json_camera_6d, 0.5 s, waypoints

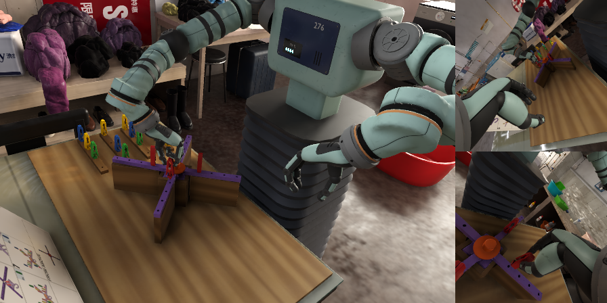R -146 27 869, -9 83 56, 99 14 -5, 6, tips 13 26 104, 13 52 105, 6 38 54. L 140 65 580, -10 82 56, 85 36 -39, 31, tips 12 -18 104, 18 -61 105, 4 -62 105. Base. Camera 703, 9 -83 -55
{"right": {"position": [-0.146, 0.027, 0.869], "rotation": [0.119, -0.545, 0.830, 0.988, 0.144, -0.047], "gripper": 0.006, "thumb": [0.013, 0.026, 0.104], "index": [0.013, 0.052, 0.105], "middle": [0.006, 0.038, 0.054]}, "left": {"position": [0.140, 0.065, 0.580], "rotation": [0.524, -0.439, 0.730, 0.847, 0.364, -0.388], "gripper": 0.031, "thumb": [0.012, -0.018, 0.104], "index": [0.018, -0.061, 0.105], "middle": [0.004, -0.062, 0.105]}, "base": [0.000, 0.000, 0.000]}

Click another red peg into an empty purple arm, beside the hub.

{"right": {"position": [-0.148, 0.030, 0.871], "rotation": [0.119, -0.541, 0.832, 0.988, 0.149, -0.044], "gripper": 0.000, "thumb": [0.013, 0.033, 0.102], "index": [0.014, 0.045, 0.103], "middle": [0.006, 0.038, 0.054]}, "left": {"position": [0.140, 0.065, 0.581], "rotation": [0.524, -0.438, 0.730, 0.846, 0.364, -0.389], "gripper": 0.031, "thumb": [0.012, -0.018, 0.104], "index": [0.018, -0.060, 0.105], "middle": [0.004, -0.062, 0.105]}, "base": [0.000, 0.000, 0.000]}
